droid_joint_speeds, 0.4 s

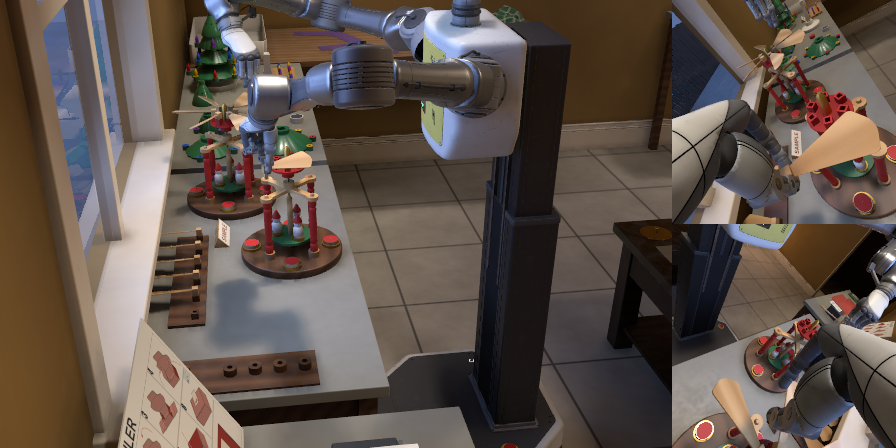R joints 56 73 -33 102 126 -98 -67, 543 -335 352, 1 -2 -100, -42 91 -2, 14, tips 15 30 135, 16 72 136, 7 47 80, -11 44 71. L joints 97 69 -99 132 87 -31 16, 520 90 300, -5 -3 -100, -35 94 -1, 2, tips 16 -38 134, 17 -63 135, 7 -49 68, -11 -47 60. Torso joints 775. Base. Camera 543 1747 1015, -9 -88 -47, -99 12 -2

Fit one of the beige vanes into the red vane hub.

[0.00, 0.00, 0.00, 0.00, 0.00, 0.00, 0.00, 0.87, 0.000, 0.000, 0.000, 0.000, 0.000, 0.000, 0.000, 0.000, 0.000, 0.000, 0.000, 0.000, -0.04, -0.19, 0.33, -0.17, 0.87, -0.25, -1.11, 1.00, 0.000, 0.000, 0.000, 0.000, 0.000, 0.000, 0.000, 0.000, 0.000, 0.000, 0.000, 0.000, 0.000, 0.000, 0.000, 0.000]
